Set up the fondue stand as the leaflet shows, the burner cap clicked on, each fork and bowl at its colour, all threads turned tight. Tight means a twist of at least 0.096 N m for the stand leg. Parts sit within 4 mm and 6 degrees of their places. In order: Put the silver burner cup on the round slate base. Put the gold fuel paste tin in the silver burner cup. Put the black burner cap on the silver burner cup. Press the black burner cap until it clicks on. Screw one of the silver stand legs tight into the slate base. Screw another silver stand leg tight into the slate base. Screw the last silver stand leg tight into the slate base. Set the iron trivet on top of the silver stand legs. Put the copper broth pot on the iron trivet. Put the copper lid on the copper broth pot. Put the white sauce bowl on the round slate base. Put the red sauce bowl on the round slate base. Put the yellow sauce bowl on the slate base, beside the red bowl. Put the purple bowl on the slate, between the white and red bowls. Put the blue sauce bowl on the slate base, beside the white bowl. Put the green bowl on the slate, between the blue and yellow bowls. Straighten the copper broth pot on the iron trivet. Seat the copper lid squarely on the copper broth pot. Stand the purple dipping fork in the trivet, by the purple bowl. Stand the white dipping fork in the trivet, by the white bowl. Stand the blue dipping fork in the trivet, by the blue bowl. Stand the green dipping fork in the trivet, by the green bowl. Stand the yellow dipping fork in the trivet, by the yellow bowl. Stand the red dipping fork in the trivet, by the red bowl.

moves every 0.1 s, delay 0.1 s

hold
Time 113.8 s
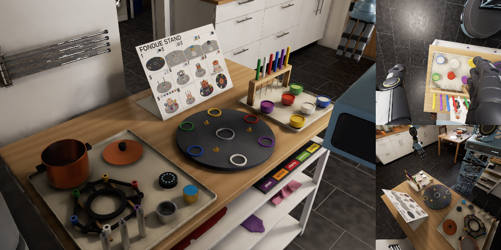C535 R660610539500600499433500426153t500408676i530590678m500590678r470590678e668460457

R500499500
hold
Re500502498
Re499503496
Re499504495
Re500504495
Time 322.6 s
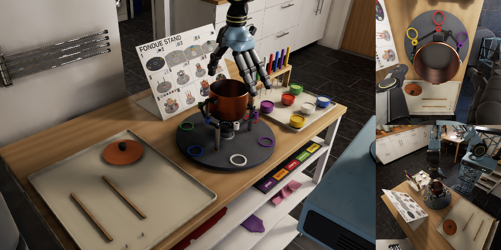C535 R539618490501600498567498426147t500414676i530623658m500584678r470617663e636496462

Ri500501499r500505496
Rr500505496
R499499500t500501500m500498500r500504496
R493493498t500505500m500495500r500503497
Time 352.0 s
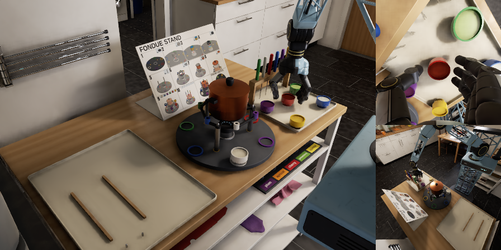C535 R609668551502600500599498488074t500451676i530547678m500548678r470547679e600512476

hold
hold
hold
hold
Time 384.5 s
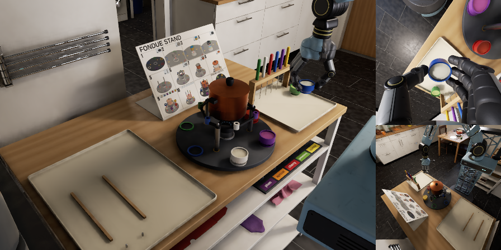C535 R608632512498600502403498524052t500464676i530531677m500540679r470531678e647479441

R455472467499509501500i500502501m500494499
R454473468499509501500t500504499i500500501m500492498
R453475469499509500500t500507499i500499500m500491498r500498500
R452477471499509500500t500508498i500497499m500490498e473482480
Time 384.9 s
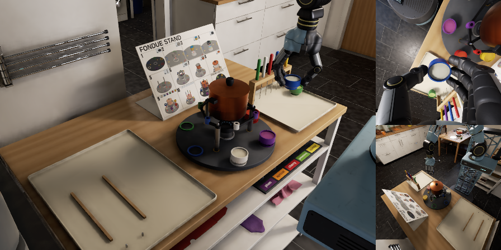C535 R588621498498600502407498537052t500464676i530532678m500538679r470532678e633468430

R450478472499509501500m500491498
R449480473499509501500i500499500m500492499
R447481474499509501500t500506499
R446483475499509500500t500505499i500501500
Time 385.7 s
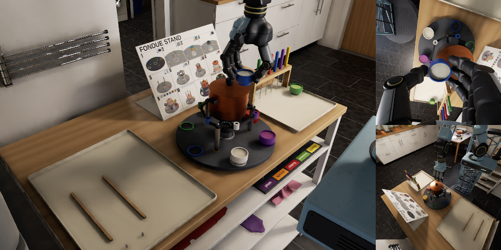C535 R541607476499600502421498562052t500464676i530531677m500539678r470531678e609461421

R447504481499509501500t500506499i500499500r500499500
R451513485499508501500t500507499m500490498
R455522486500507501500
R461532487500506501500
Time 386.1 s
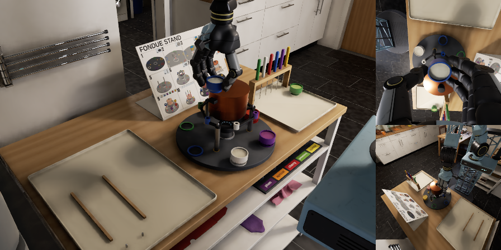C535 R520612469499600502430498571051t500464676i530530677m500539678r470530678e596465429

R471544490500505500500t500506499m500492499e465523528
R481554494t500505499i500501500e466527530
R491559498500501501500m500493499r500501500e468528528
R498557499t500504499e470528524
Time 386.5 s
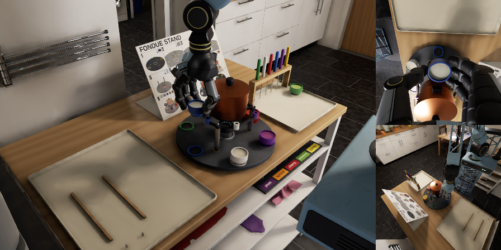C535 R510635467499600501434499575052t500464676i530531677m500539679r470530678e580477441

R501553499e472526520
R502543499e477522515
R502529500m500491498e483515509
R502517500t500505499e489509504
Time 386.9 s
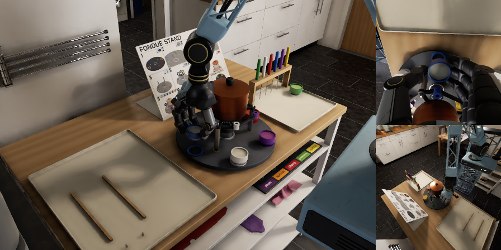C535 R510654466499600501434498575052t500464676i530531677m500539678r470531678e570487449

R501509500e494505502
R501504500t500506499e497502500
R500501500e499500500
hold
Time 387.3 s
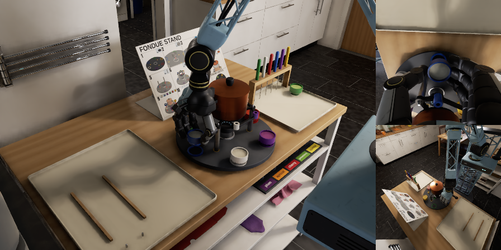C535 R510656466498600502434498575052t500464676i530531677m500539678r470531678e568488450

hold
hold
hold
R501509500501500500500
R501519500
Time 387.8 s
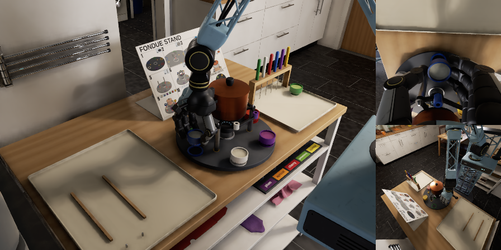C535 R510658466498600502434497575052t500464676i530531677m500539678r470531678e567489450

R500521499
R500517500
R501512500
R500507500
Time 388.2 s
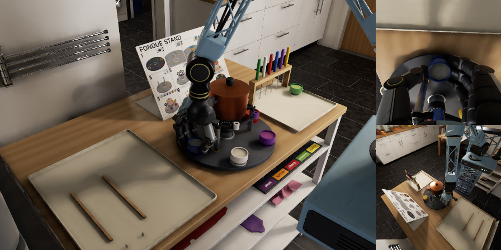C535 R510666466498600502434497575052t500464676i530531677m500539678r470531678e561494451

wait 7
R500501500t500503500m500496500
Rt500499500m500499500
Ri500501500m500501500r500501500
R500501500500499500500t500499500
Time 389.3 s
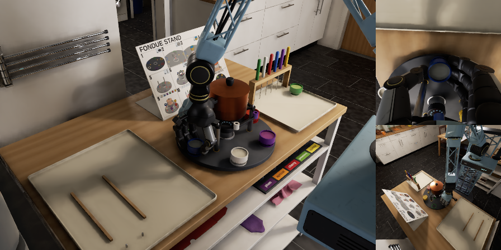C535 R510666466498600503434497575054t500463676i530531677m500540678r470531678e561494451

Rt500499500i500502500m500501500r500502500
R500498500t500499500i500502500m500501500r500502500
R500488500t500494500i500506500m500505500r500506500
R500476500500501500500t500491500i500510501m500508500r500510501e517486495
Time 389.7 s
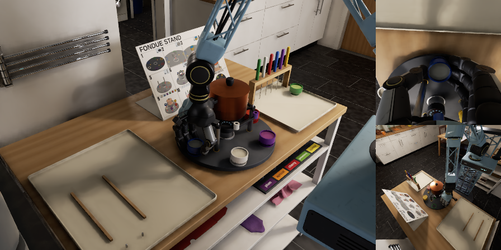C535 R510665466498600503433497574057t500461676i530534677m500541678r470534678e562493451

R501460500t500489500i500513501m500511500r500513501e527477491
R500448500i500511500m500507500e534471486
R500441500m500503500e535469481
R501440501i500503500e535470478
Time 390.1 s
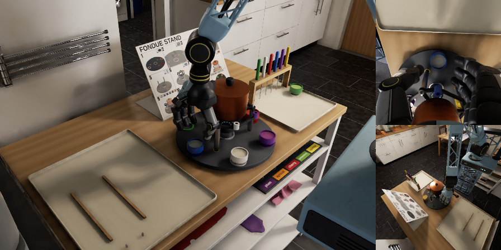C535 R510644466498600503434496575076t500452676i530546678m500550678r470546679e575481444

R505440502499499499500m500498500r500502499e536471476
R511442504499497499500m500497500e537473475
R522449508500494500500e536474474
R532457511500492500500e528474466
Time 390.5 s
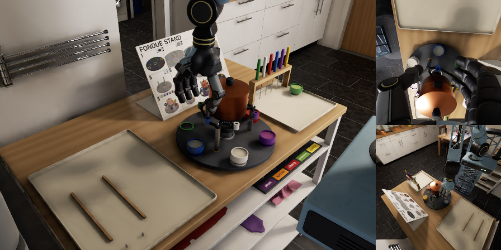C535 R516619468498600503430496571074t500451676i530548678m500548678r470548678e591468432

R541467513499490499500e519476461
R546475516499488499500e514480462
R552483519500486500500e517485472
R556490521500485500500e523491484
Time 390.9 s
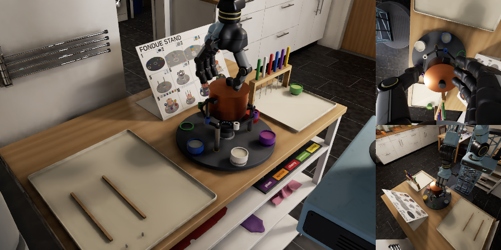C535 R535607474497600503418496558074t500451676i530548678m500548678r470548678e599459416

R557496524500485499500
R555501525500485499500
R553504526500485499500
R553507528500484499500
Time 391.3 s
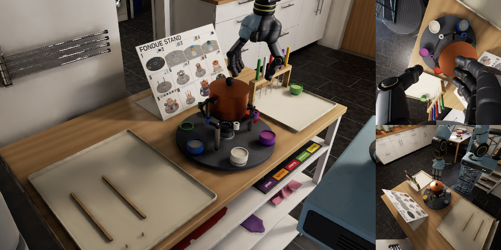C535 R559607484497600502407497537074t500451676i530548678m500548678r470548678e610458416

R551511532500484499500
R548514534500484499500
R545515536500484499500e528515527
R543516538501485499500
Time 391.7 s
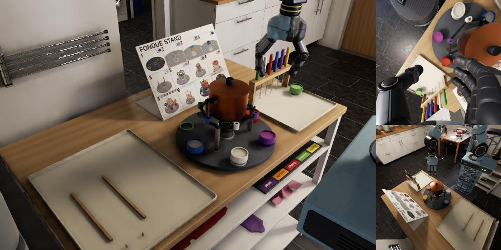C535 R581613499497600500401497513074t500451676i530548678m500548678r470548678e621463426

R541518541501485500500
R537520543501484500500
R535521545501485499500
R532522546501486499500
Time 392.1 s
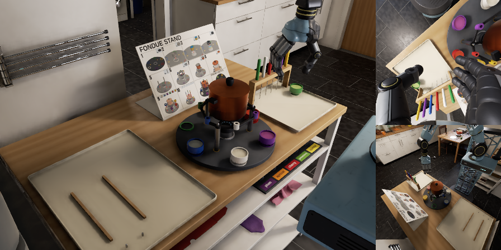C535 R598621517497600499401497490074t500451676i530547678m500548678r470548678e634474440

R529523547501486500500
R527524548501485500500e524537534
R524525549501486499500e521539533
R522525549501486499500
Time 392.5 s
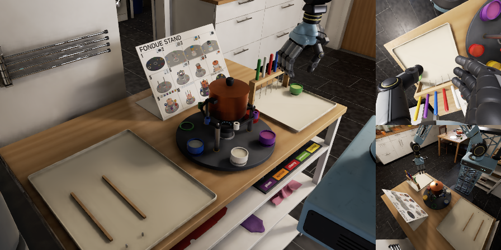C535 R611632538497600498405497468074t500451676i530547678m500548678r470548678e644491455

R520526549501487500500
R519527550501487500500
R518529550502487499500
R516531548502487499500
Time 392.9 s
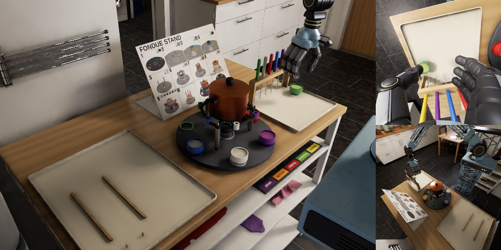C535 R620643560497600497414496449074t500451676i530547678m500548678r470548678e650511469

R513531541502489499500
R510530532501492500500
R504526519501496500500
R500521507
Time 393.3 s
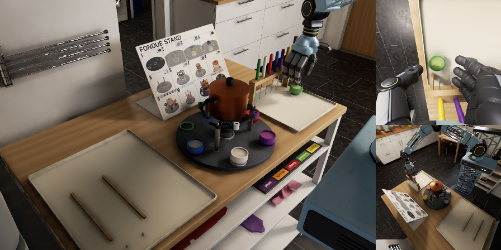C535 R626657574497600497421496439074t500451676i530547678m500548678r470548678e650530478

R498513501502500499500
R498507499
R498503500
R499501500
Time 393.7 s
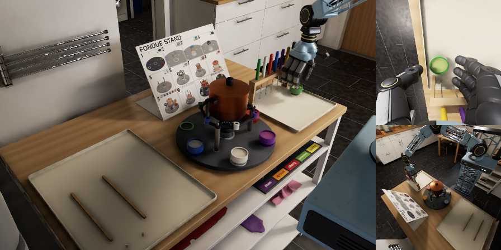C535 R625661574498600498421498439074t500451676i530547678m500548678r470548678e649532479

hold
hold
hold
R499507499
R499515499
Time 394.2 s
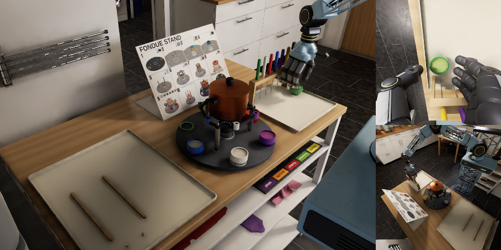C535 R625662574498600499421498439074t500451676i530547678m500548678r470548678e649532480

R499518499
R499514499
R500510499
R500506500
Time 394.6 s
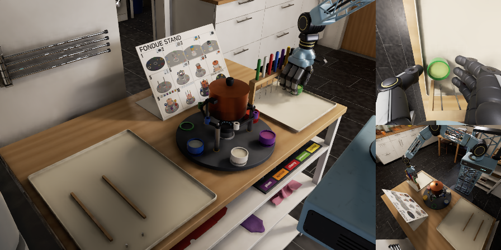C535 R625668574498600498421498439074t500451676i530547678m500548678r470548678e649536481

hold
hold
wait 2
Rt500502500i500498500m500498500r500498501
Rt500505500i500495500m500495500r500495501
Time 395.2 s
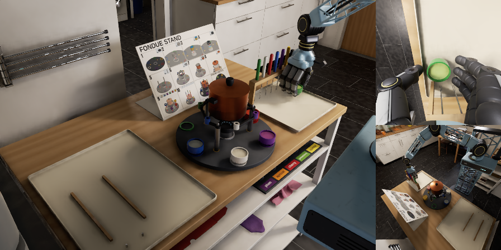C535 R625669574498600499421498439073t500451676i530547678m500547678r470548678e649537481

Rt500509500i500491500m500491500r500491500
Rt500511500i500489500m500489500r500489500
R500500500500501500500t500503500i500499500m500499500r500499500
Rt500508498i500496499m500496499r500496499
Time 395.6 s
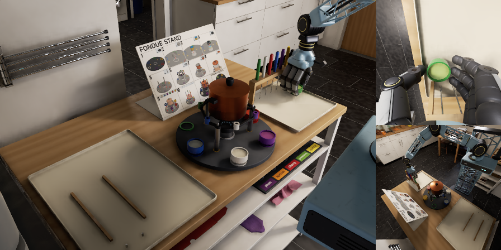C535 R625669574498600499421498439056t500460676i530538678m500538678r470538678e649537481

Rt500518495i500490498m500490498r500490498
Rt500528492i500484497m500484497r500483497
Rt500527492i500485497m500483497r500485497
R500498499t500522494i500490498m500479496r500490498
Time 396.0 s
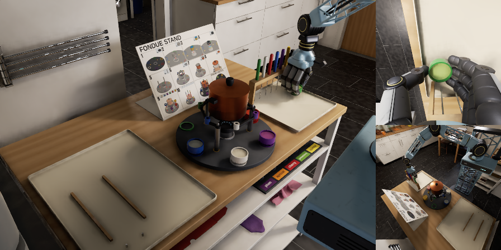C535 R625669574498600499420498440049t500469674i530528676m500541679r470527676e649537481

R500492499t500516496m500481497r500495500e504497498
R499483499500499500500t500510498i500498500m500484497r500499500
R497471495t500506499i500501501m500486498r500501501
R493460489t500503499i500502501m500488498r500503500
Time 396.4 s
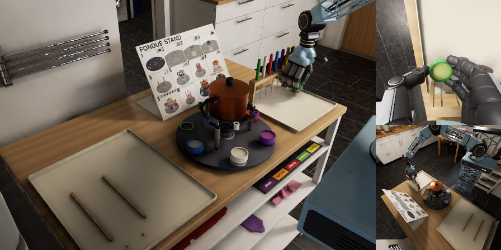C535 R624662573498600499421498439050t500468675i530527677m500541679r470527677e650532479

R487454479t500502500i500503501m500489499r500504501
R482455470t500501500i500503501m500490499r500504501
R478458464t500501500m500491499
R475461461t500501500i500502501m500492499
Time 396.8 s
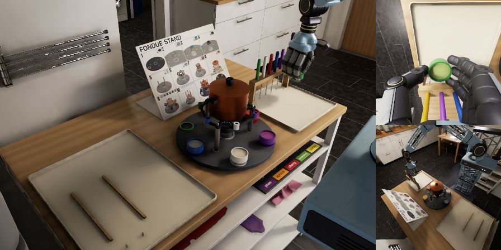C535 R617643561499600499421499439051t500465676i530530678m500539679r470531678e648511470

R473464459499502501500t500501500i500502500m500493499r500502500e495459473
R472467458499504501500e493461473
R470469458499509501500m500494499e486461473
R467470458499515500500e480462473
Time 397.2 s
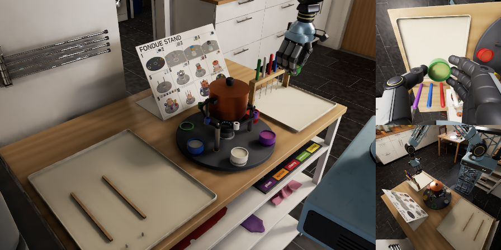C535 R605629543498600500417498445052t500463676i530532678m500538679r470532678e644493457

R465472459498522500500t500504499m500493499r500499500e475464472
R463474460498528501500t500505499i500499500e470465472
R461476462499534501500e466468472
R459478465499537500500e464472473
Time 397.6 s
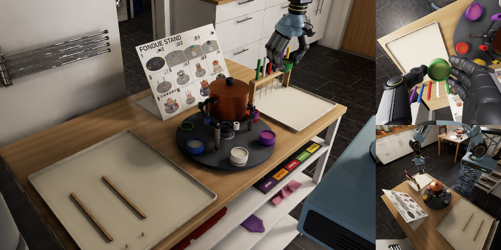C535 R589617526498600500402498483051t500464676i530532678m500538679r470532678e631477444

R460481470499538500500
R462484475499538501500t500504499
R462486478499537501500i500501500
R462488481499536500500m500494499
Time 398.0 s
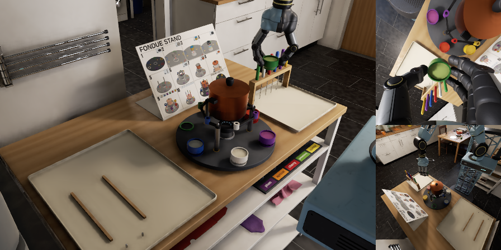C535 R572610514498600502408497539051t500464676i530531678m500538679r470531678e615468434

R461490484499536500500t500503499r500501500
R460492485499536501500
R459493487499535501500t500504499
R458494488500535500500t500506499i500499500m500493498r500499500e473499494
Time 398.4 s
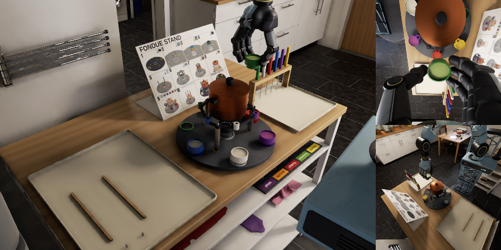C535 R554606508498600502442498582051t500463676i530532678m500538679r470532678e602465430

R454497490500534500500t500507499i500498500m500492498e472501497
R452500491500533500500r500498500e469504500
R450504493500532500500t500506499
R446509494500530500500t500505499m500493499
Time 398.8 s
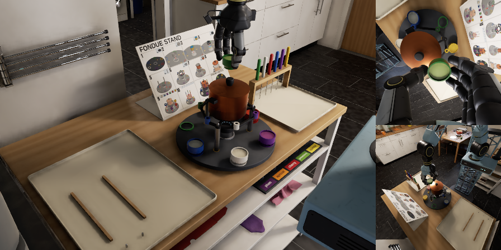C535 R534606504500600502489498599051t500464676i530530678m500538679r470531678e588467429

R444516495500525501500t500503499i500501500r500501500
R446525497500519501500i500502500m500494499
R454534498501513500500t500502500r500502500
R463543498501507500500
